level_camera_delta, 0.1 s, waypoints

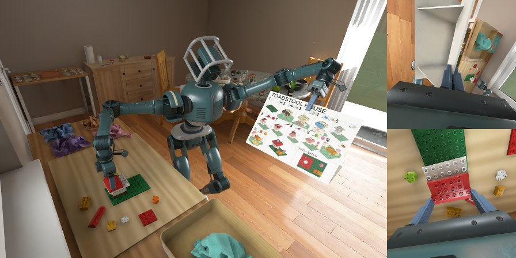R -367 718 739, -2 100 -2, 61 0 -80, 88. L 552 398 909, -37 86 -34, -64 -50 -58, 3. Base. Camera 828, 2 50 87, 100 -3 0

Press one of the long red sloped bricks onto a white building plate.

R500507501500500501489 L497500497500500500497 B500500500
